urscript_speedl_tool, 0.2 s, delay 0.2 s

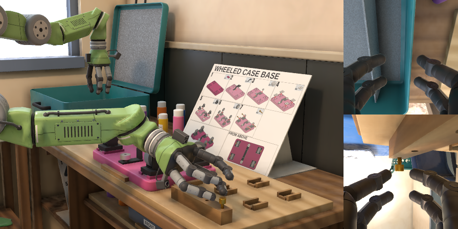R 92 314 907, 73 36 -59, 62 4 79, 24, tips 18 -20 146, 18 20 146, -18 20 146, -18 -19 146. L -269 248 1796, 0 100 0, 53 0 -85, 43, tips 18 30 146, 18 -29 146, -18 -29 146, -18 29 146. Base. Camera 404, 0 19 98, 100 0 0

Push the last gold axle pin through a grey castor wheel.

speedl(in_tool([0.001, -0.002, -0.002, 0.00, 0.00, 0.02]), a=5) # right
rq_move(206) # right
set_thumb([0.000, 0.000, 0.000]) # right
set_index([0.000, 0.000, 0.000]) # right
set_middle([0.000, 0.000, 0.000]) # right
set_ring([0.000, 0.000, 0.000]) # right
speedl(in_tool([0.000, 0.000, 0.000, 0.00, 0.00, 0.00]), a=5) # left
rq_move(168) # left
set_thumb([0.000, 0.000, 0.000]) # left
set_index([0.000, 0.000, 0.000]) # left
set_middle([0.000, 0.000, 0.000]) # left
set_ring([0.000, 0.000, 0.000]) # left
set_base([0.000, 0.000, 0.00])
